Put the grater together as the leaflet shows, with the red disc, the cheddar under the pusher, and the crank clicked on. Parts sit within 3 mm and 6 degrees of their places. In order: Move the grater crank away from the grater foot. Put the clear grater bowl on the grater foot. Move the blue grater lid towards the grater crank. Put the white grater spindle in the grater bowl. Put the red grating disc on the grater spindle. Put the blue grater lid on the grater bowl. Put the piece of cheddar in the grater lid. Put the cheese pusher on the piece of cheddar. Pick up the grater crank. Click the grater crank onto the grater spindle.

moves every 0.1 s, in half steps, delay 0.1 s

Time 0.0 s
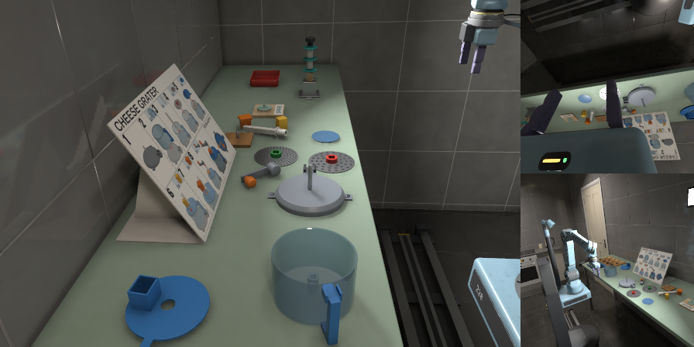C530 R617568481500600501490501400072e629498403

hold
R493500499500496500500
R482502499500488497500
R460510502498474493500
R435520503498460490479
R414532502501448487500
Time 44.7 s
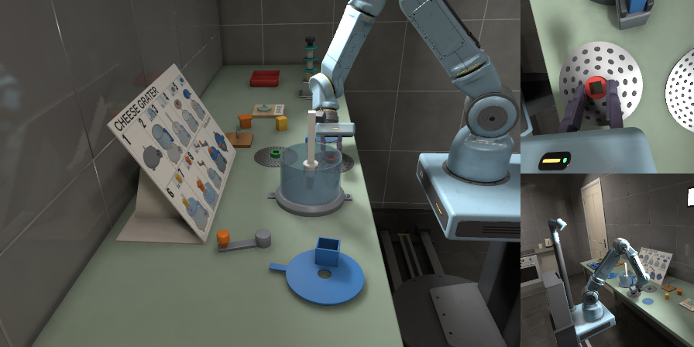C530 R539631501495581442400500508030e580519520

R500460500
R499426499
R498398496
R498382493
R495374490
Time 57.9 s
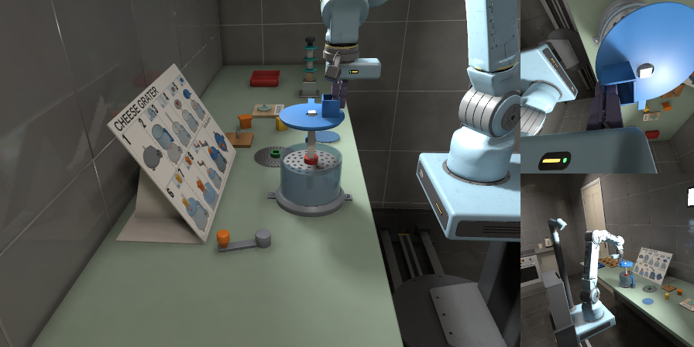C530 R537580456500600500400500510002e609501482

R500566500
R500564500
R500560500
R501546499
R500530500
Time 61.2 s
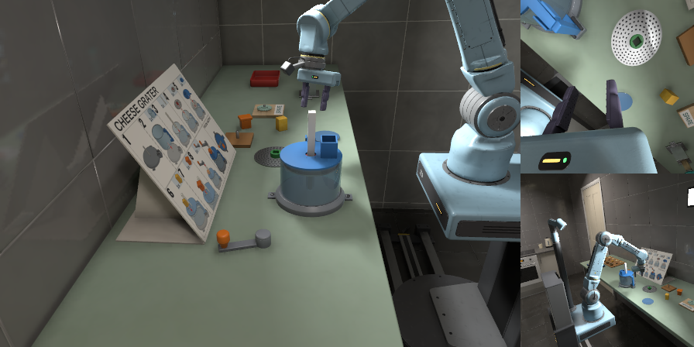C530 R524597515482596477420499560044e596506503

R475526616489530512500
R477526614489530512500
R477526614489530512500
R475530616491530513500e472536572
R475530607493528513500e476536570
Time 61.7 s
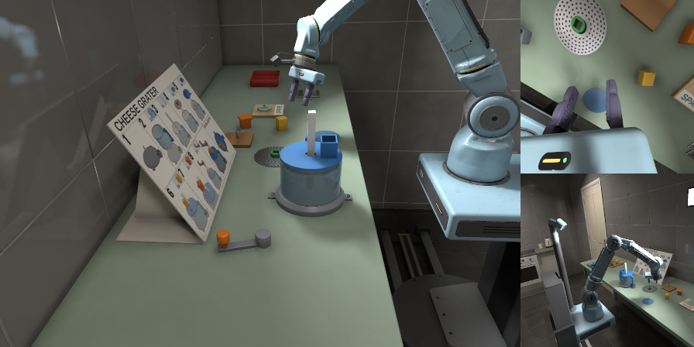C530 R517604546466590474440500580044e587514520

R479528594495524512500
R483524566496518507500
R489518539497510506500
R495508514
hold
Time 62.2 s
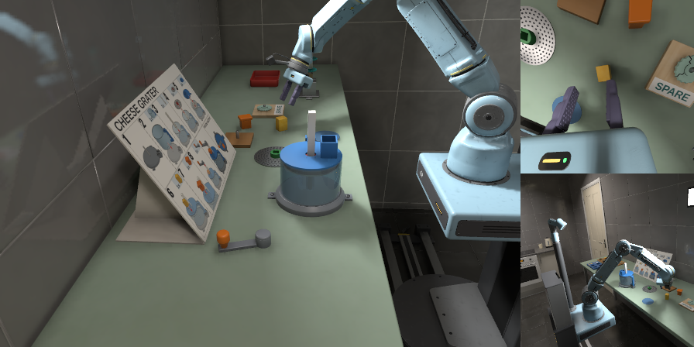C530 R512611565455586477454500589044e583521531

hold
hold
hold
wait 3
R497510497500502500500
R494524497
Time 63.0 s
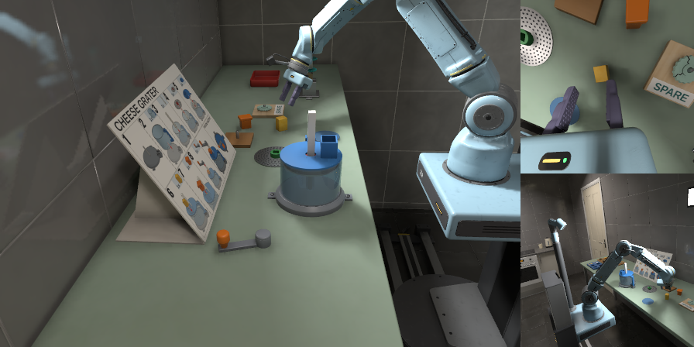C530 R512611565454586477455499589044e583521531

R491538495
R490544493
R490542493
R491536495
R496528496
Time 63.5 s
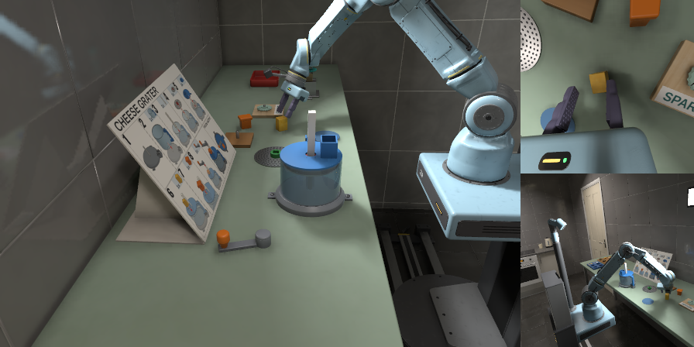C530 R509622564454586477455500589044e578526533

R498516496
R498508496
hold
R500500500
R501500501500500500479
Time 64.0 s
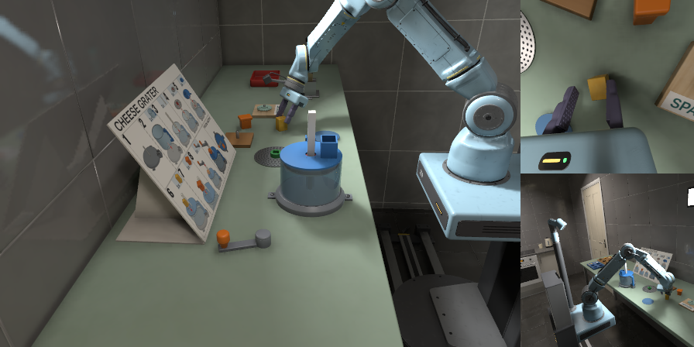C530 R509624563454586477455500589044e577527534

hold
R500500500
hold
R500500500500500500497
hold
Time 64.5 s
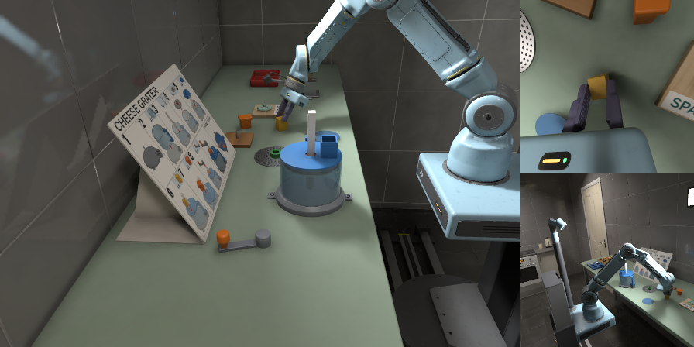C530 R509624563454586477455500589024e577527534

hold
R500488500
R501476496
R503456479500494500500
R505440459500488500500
R509422440500484500500
